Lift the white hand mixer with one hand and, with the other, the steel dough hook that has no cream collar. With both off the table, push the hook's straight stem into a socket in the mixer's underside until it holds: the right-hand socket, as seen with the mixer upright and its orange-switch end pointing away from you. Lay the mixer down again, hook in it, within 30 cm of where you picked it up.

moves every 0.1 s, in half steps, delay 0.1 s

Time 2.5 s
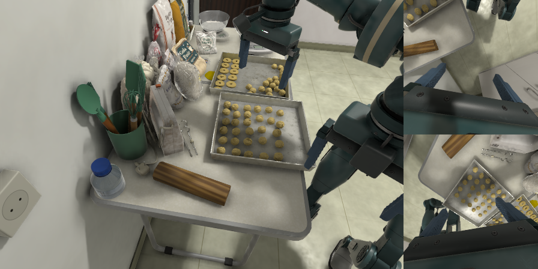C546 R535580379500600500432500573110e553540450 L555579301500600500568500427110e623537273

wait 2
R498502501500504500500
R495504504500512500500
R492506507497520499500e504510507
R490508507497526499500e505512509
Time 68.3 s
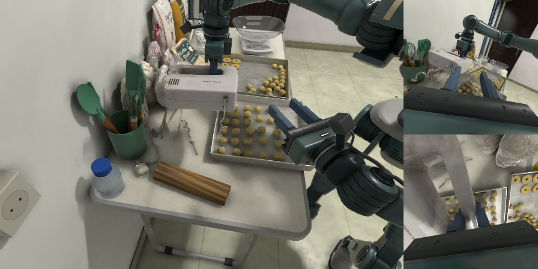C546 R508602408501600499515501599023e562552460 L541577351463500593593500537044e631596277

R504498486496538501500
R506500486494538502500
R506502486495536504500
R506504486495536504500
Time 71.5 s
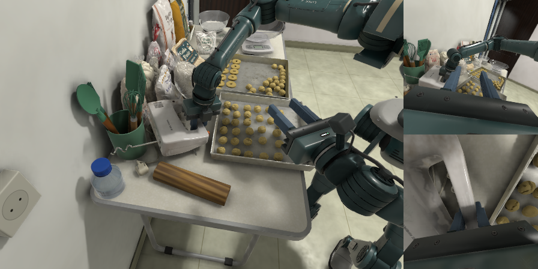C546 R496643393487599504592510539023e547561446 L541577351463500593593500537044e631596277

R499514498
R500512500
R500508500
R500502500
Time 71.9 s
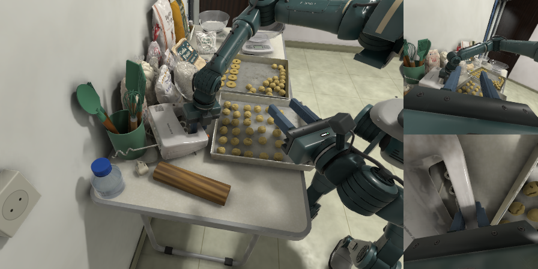C546 R495647393486599504592511539023e547562445 L541577351463500593593500537044e631596277

hold
hold
R502500499
R502500499500500500500
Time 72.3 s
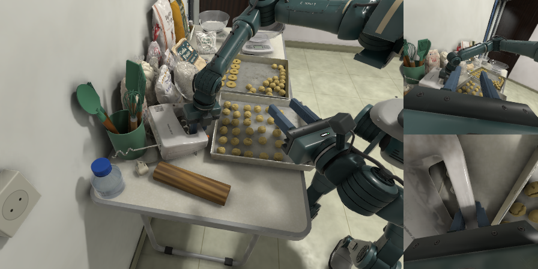C546 R495647393486599504591512539023e546562445 L541577351463500593593500537044e631596277

hold
R500502500
hold
R502502499501500497500
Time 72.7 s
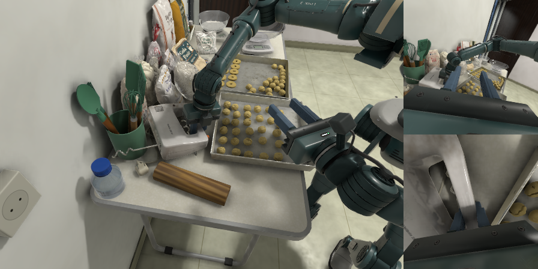C546 R495647393485599504591512539023e546562445 L541577351463500593593500537044e631596277

hold
hold
R501504502501500496510
R501502502501500496506
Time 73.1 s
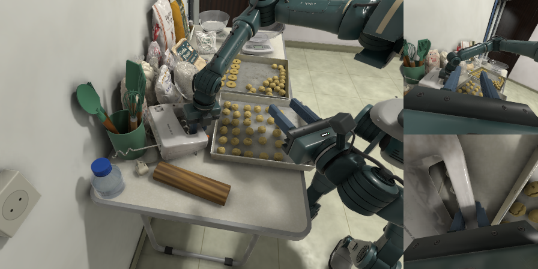C546 R495647393486599504592511538023e546562444 L541577351463500593593500537044e631596277

hold
hold
R500496500
R502490499502500499511
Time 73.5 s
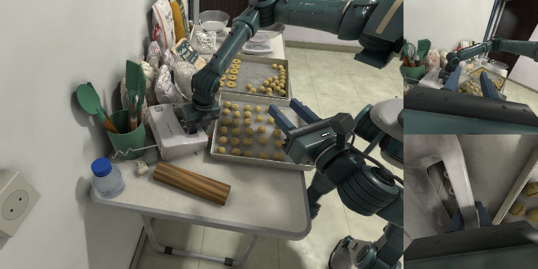C546 R496648393488599504592510539029e546562444 L541577351463500593593500537044e631596277

R502478499
R503466497500500500500
R506454498
R508446500
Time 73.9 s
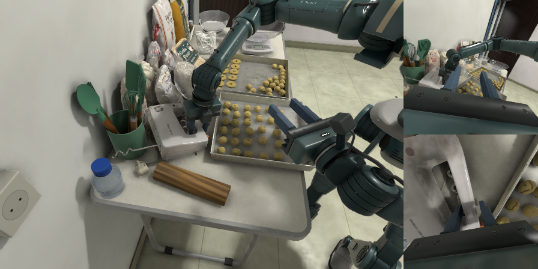C546 R496642393488599505592509539040e547561445 L541577351463500593593500537044e631596277

R510440499
R516438499
R525436505
R534440508
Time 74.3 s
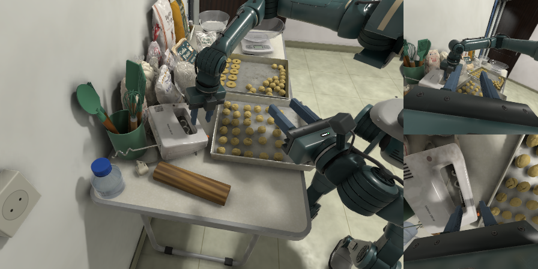C546 R499630393488599505592510538040e549558448 L541577350463500593593500537044e631596277

R531452507
R523466506
R511482503
hold
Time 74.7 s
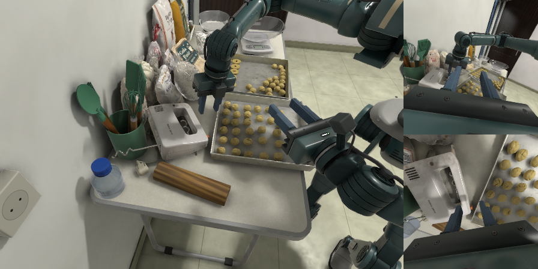C546 R504621394488599505592510538040e553555453 L541577351463500593593500537044e631596277

hold
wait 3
R499502503
hold
hold
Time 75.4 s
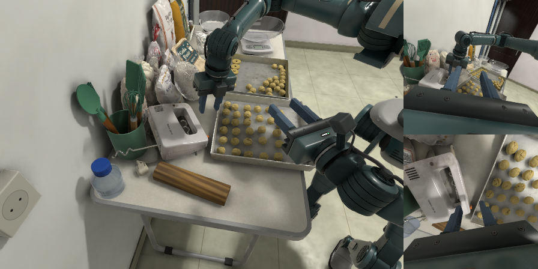C546 R504621394488599505592509538040e554555453 L541577351463500593593500537044e631596277

hold
hold
hold
hold
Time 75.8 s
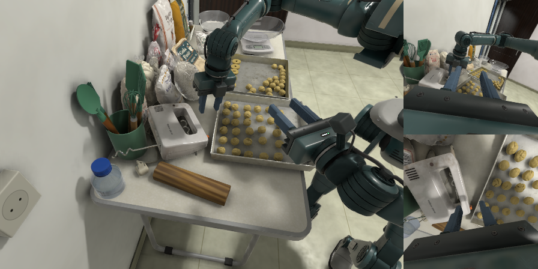C546 R504621395488599505592509538040e554555453 L541577351463500593593500537044e631596277

hold
hold
hold
hold
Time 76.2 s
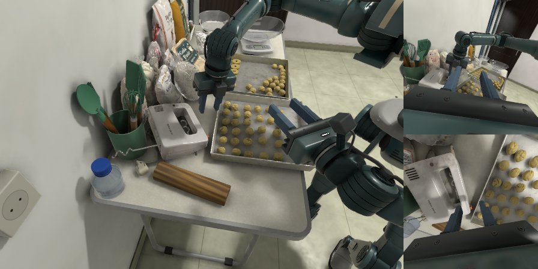C546 R504621395488599505592509538040e554555453 L541577350463500593593500537044e631596277

done
